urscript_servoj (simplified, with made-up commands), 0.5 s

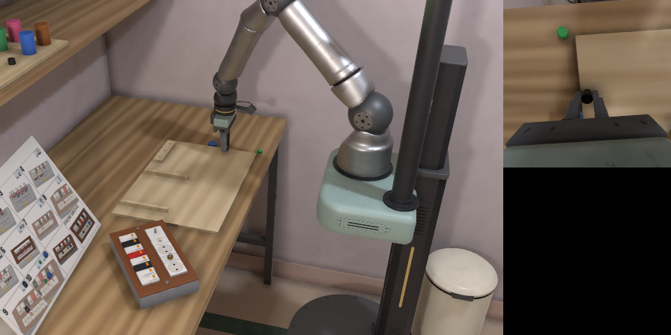R joints 16 42 -7 110 10 28 -32, 488 -180 30, 0 0 -100, -2 100 0, 20. Torso joints 529. Base. Camera 23 1431 996, 19 -83 -53, -97 -24 2
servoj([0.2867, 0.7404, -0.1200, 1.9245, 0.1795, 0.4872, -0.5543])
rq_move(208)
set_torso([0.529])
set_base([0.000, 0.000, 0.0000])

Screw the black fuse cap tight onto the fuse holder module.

servoj([0.2223, 0.5756, -0.0669, 2.0016, 0.0595, 0.5650, -0.7662])
rq_move(255)
